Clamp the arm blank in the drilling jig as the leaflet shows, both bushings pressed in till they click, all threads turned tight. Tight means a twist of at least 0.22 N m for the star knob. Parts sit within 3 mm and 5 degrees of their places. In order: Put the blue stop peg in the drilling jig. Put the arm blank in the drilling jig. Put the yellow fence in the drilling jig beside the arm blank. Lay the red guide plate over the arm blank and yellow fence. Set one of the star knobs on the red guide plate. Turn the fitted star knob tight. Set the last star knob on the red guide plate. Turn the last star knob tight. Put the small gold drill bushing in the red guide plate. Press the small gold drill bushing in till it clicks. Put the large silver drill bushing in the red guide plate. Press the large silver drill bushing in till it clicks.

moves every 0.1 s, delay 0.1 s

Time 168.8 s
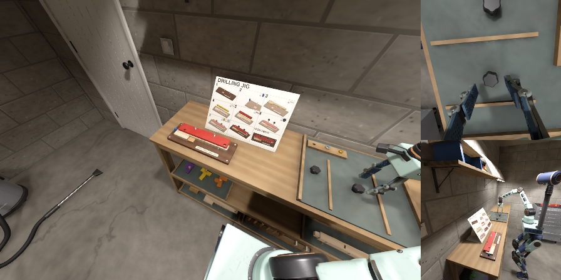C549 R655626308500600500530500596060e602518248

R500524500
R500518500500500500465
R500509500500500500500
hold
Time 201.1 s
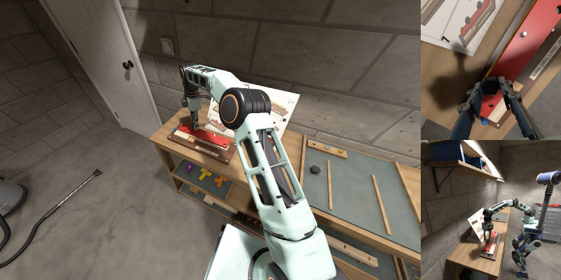C549 R478626394499600499530500405034e518544317

R500500500499520500500
R500500500499521500500
R500500500499521500500
R500500500499521500500
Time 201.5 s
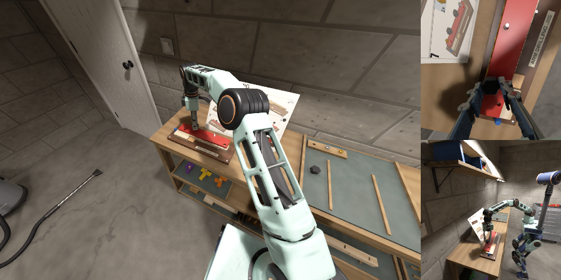C549 R478626394499600499500499400034e517543316

R500500500499519500500
R500500500499515500500
R500500500499510500500
R500500500500497500500
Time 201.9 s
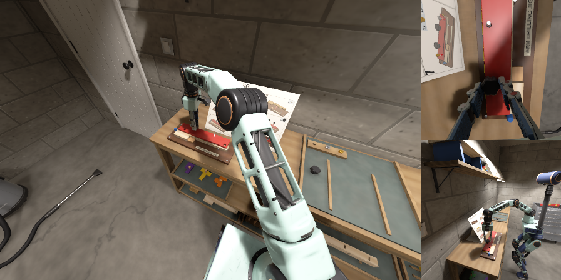C549 R478626394499600499474499404034e516543316

hold
hold
hold
hold
R500500500500498500516
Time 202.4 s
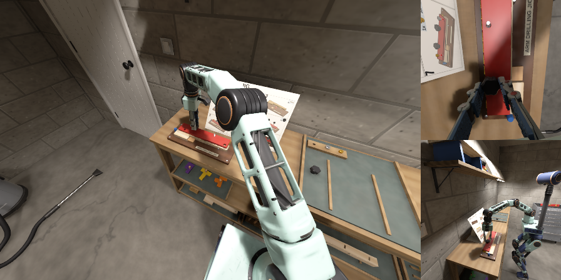C549 R478626394499600499475499403034e516543316

hold
hold
hold
hold
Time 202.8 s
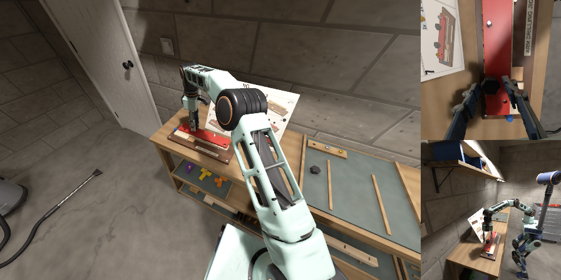C549 R478626394499600499476499403051e516543316

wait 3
R500486500
R503471499500498500500
R519467492500490500500
R537474484500480500500
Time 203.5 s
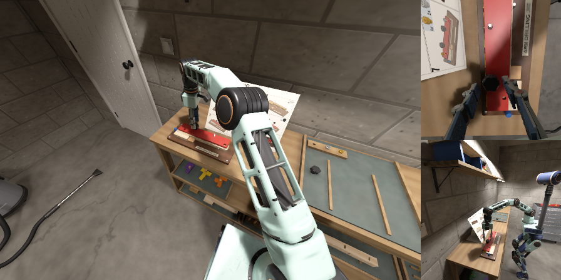C549 R478619394499600499478499402051e516541315

R551482478500472500500
R557490474499467500500
R559496474499466500500
R560497474499466500503
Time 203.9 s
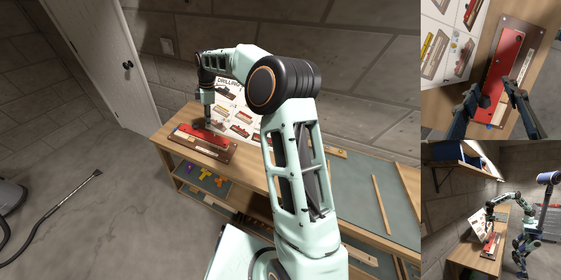C549 R498611385500600500517500401051e531523305

R559498473499466499500e537477475
R560499473499466499500
R560500474499466500500
R559500474499466500500
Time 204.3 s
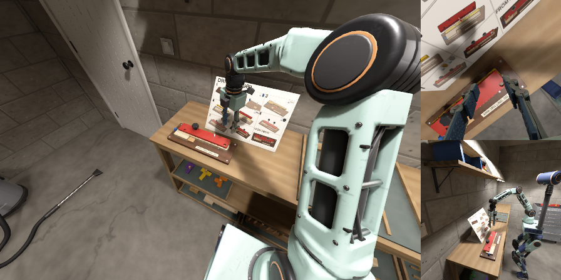C549 R525610373500600500564500423054e547512293

R559500474499466499500
R559501474499466499503
R559501474498466500500
R560501474498466500500
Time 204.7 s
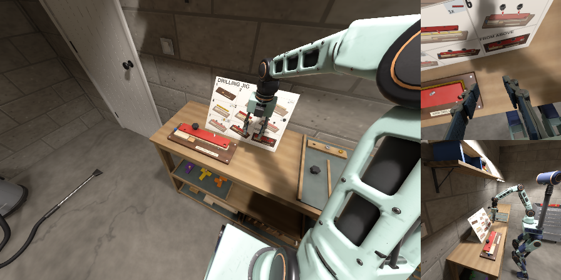C549 R551611362500600501593500464056e558506281

R560502474499466499500
R559503474500466499500e521498480
R559504474499465500500
R560505474499465500503
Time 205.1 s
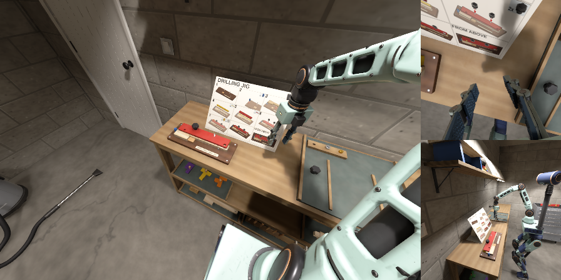C549 R577611350500600501599500515057e567503271

R559507475499466500500
R558508474499467499500
R557510475500468499500
R552512477500470500500
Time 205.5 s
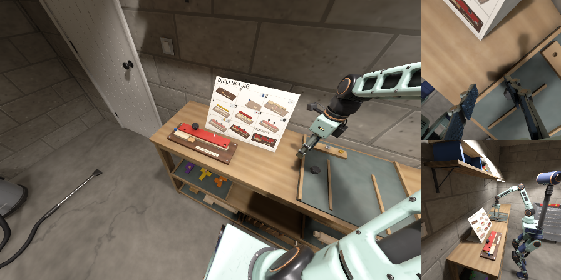C549 R604614339500600500578500563060e577505264

R537518484500479499500
R520523492500488499500
R506519497
R501511499e506504501
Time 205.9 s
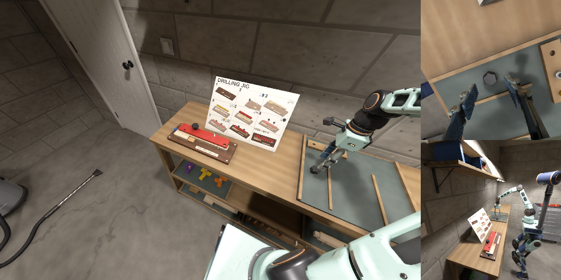C549 R620622331499600500554500584060e587510261

R500504500500500499500
hold
hold
hold
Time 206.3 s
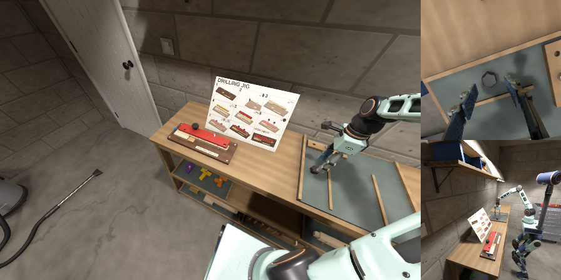C549 R621625331500600500553500585060e589511262

R499512499499500500500
R498524498
R499525499
R499518500500500500466
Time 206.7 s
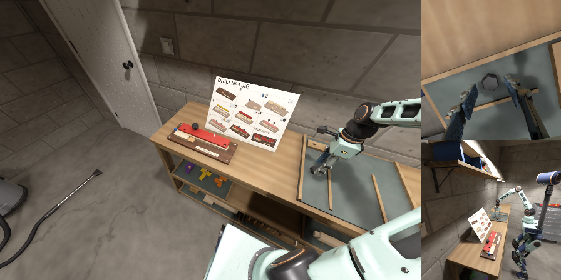C549 R620632331500600499553501585060e590512263

R500509500
hold
R500500500
hold
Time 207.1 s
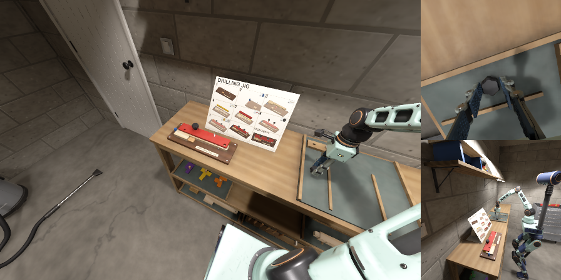C549 R620635331500600499553501585036e592514265

hold
hold
hold
R500486500
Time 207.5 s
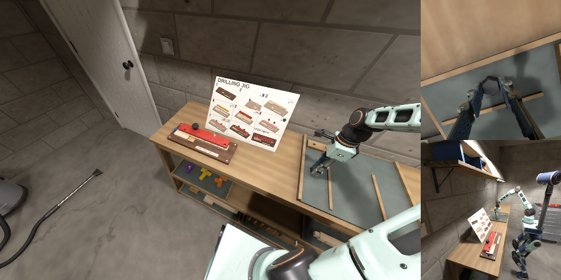C549 R620635331500600499553501585035e592514265

R497470501500499500500
R483462507500492500500
R467464514500485500500
R453470520499479500500
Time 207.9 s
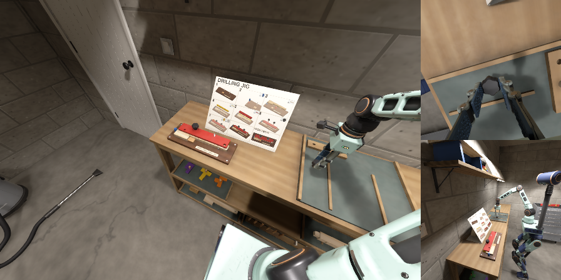C549 R615622333500600500546500589035e587510262

R446478523499475501500
R443485524500474501500
R441488525500473501500e492499510
R441492525500473501500
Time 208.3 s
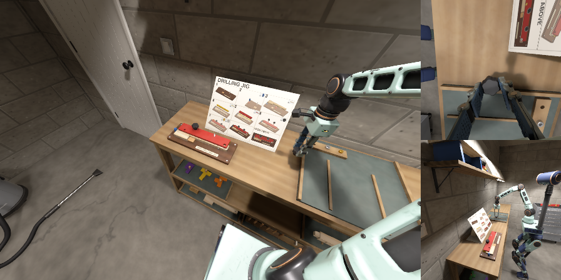C549 R591613343501600499509501600035e579506264

R442494525500473501500
R440495526500473501500
R439496526500473501500
R440498526501473501500
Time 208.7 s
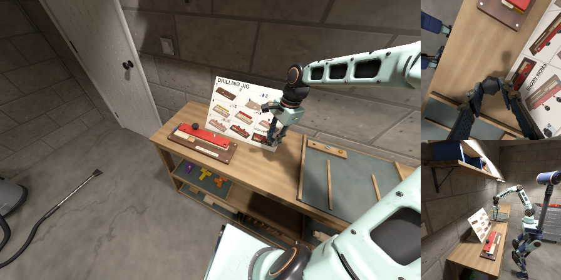C549 R565610354500600499468501595035e576508272

R440498526501472501500
R440498526501472500500
R440499526501473500500
R440500525500474501500
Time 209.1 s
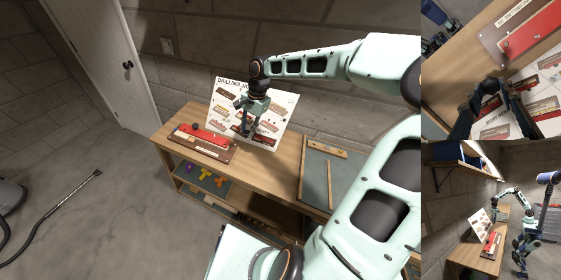C549 R538609366500600499432501573035e572514287

R440501525500473501500e481526539
R443505525501474501500
R447509523501476501500
R464516516501483501500
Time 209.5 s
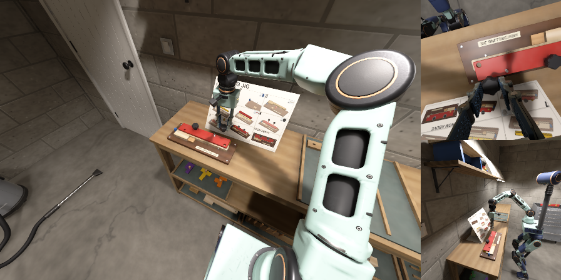C549 R512611377500600499408500540035e563525304

R482523508501492500500
R495520503501497501500
R499513500
R501505500
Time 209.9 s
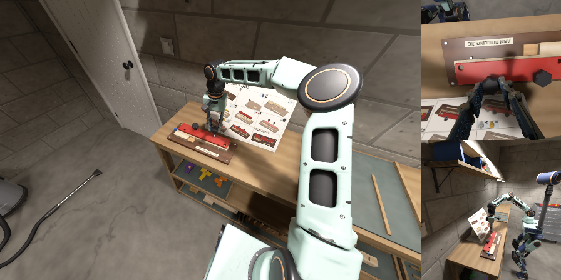C549 R504619380500600499404500528035e557532312

R501501500
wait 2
R500501500
R499503501500501500500
R499505501
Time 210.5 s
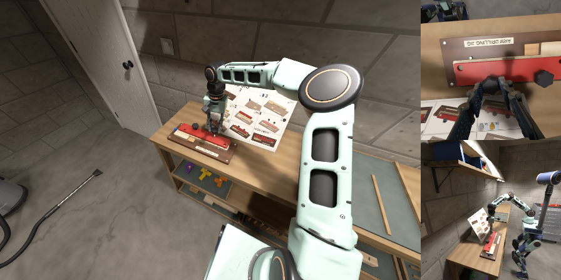C549 R505620380499600499404500528035e557532312

R499505500
R500505500
R500506500
R500506500
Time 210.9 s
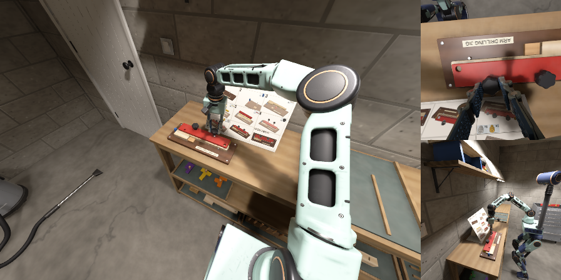C549 R504622380499600499404500529035e557533312

R500505500
R500504499
R500500500
hold
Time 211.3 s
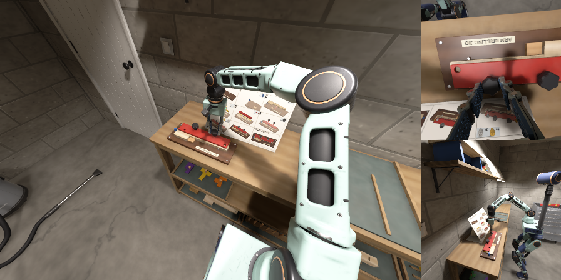C549 R505624380500600499404500529035e557534313

hold
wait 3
R499500500500504500500
R499500500500523500500
R498501500500544500500
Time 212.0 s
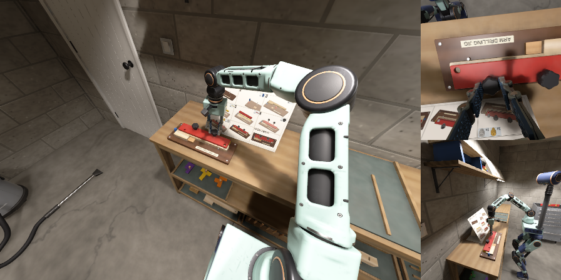C549 R504624380500600499407500536035e557534313

R498501500500552500500
R498501500500554500500
R498501500500554500500
R498501500500554499500
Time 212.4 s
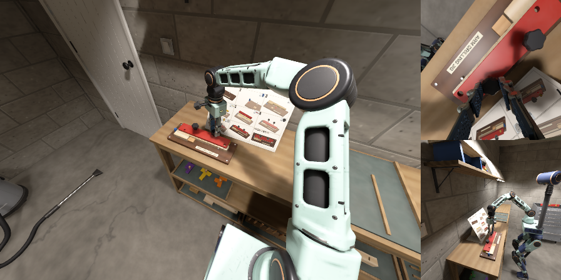C549 R504624380499600499460501591035e552530311

R498501500500554499500
R498501500500554500500e489494496
R498501500500555500500
R498501500500555500500
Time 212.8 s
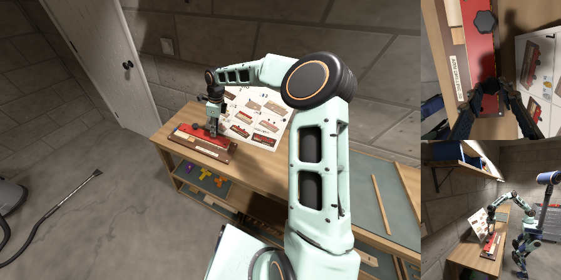C549 R504624380500600499540501592035e546526309

R498501500500555500500
R498501500500553500500
R498501500500553499500
R498501500500555499500
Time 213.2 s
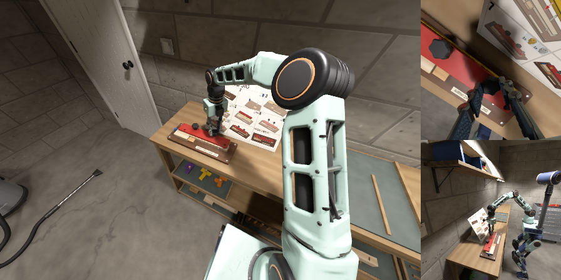C549 R504624381499600499595501532035e541524307

R498501500500554499500e489497497
R498501500500553499500
R498501500500554499500
R499501500500555499500
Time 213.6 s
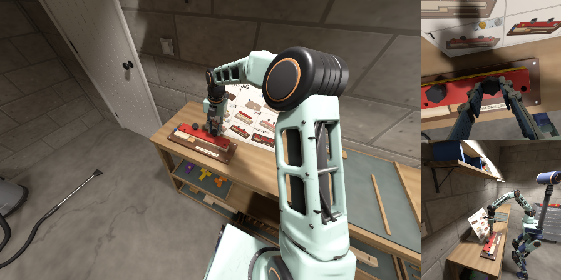C549 R504624381499600499588501452035e536522305

R499501500500554499500
R499501500500553499500
R499501500499554499500
R499501500499554499500
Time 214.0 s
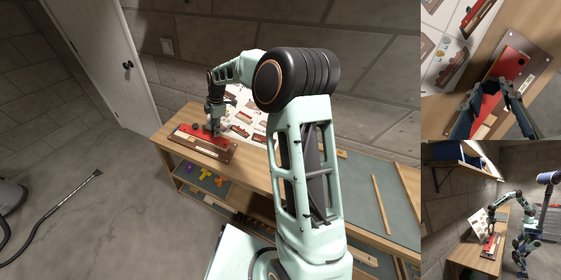C549 R505624381499600500524500403035e530521303

R499501500499554499500
R499501500499550499512
R499501500499532499500
hold
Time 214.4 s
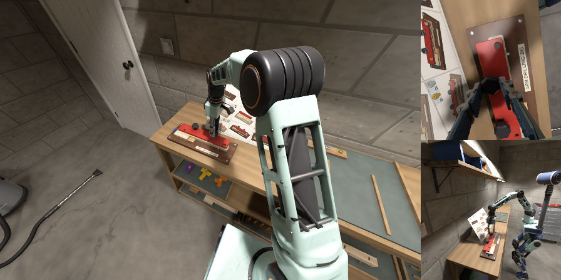C549 R504625381499600500451500413042e524521301

hold
R501500499500496500500
R500500499500475500500
R499500500500453501500
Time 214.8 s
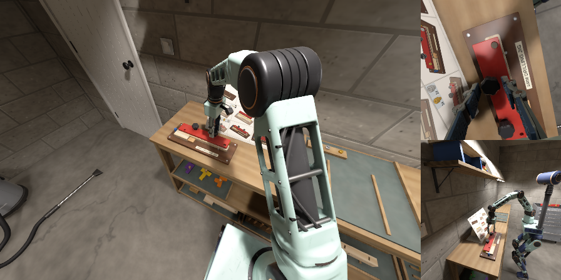C549 R504625380500600499454499411048e523521301

R500500501500443501500
R501500500500442500500e517502505
R500500500500443500500
R500500500499442500500
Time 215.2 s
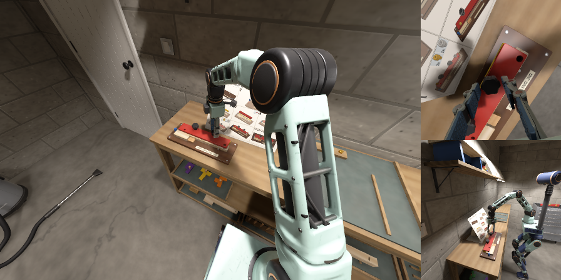C549 R504624380500600500536500407048e529521303

R500500500499441500500
R500500500500441501500
R500500500500442501500
R500500500500442500500
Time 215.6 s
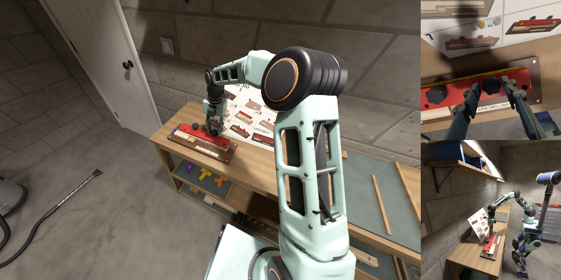C549 R504624380500600499595500470048e535522305

R500500500500442500500
R500500500499442500500
R500500500499443500500
R500501501500441501500e517507506
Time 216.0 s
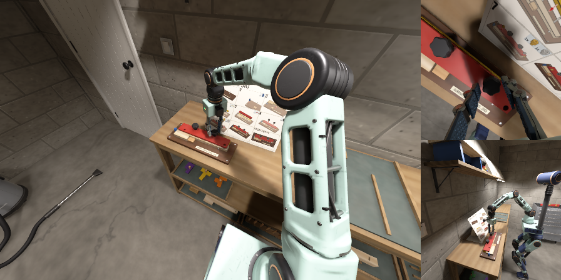C549 R504624380500600499584500554048e540524307

R500500500500441501500
R500500500500442500500
R499500500500442500500
R500501500500441500500
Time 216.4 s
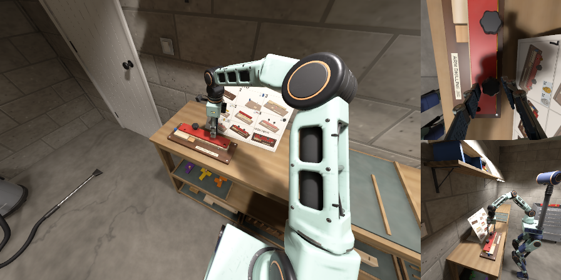C549 R504624380500600499509501600048e547527309

R501500500500442500500
R500500500499443500500e515512507
R499500500499443500500
R500501500500442500500
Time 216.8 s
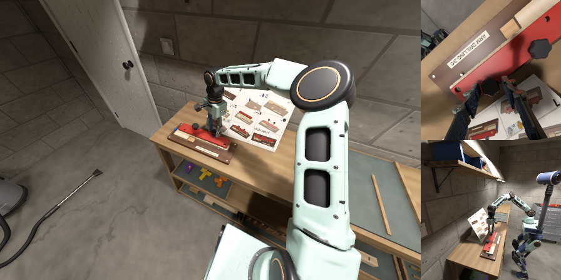C549 R504624380500600499429501570048e553531311

R500500500500442500500
R500500500500445500479
R500501500500467500500
R500500500
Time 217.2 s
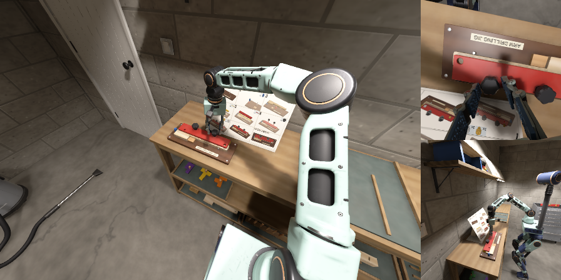C549 R504625380500600500400500496043e558535313

R499500500500499501500
hold
hold
hold
hold
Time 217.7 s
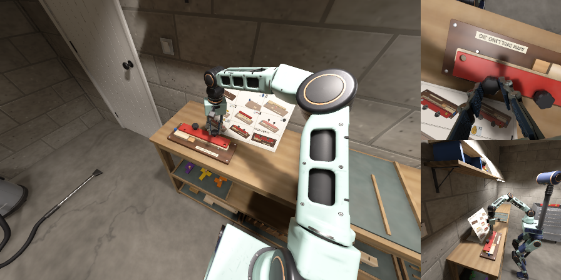C549 R504625380500600500400500492035e558536314

R499500500500524500500
R499500500500549500500e492493497
R499500500500557500500
R498500500500559500500
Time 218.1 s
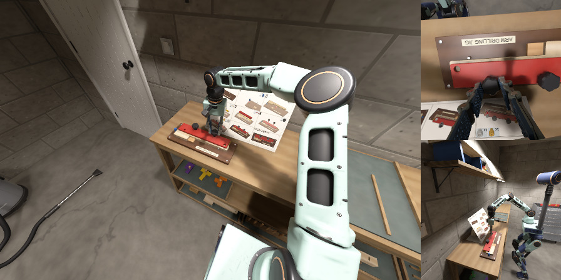C549 R505625380500600499408501539035e556534313

R498500500501558500500
R498500500501558500500
R498500500501557500500
R498500500501558500500
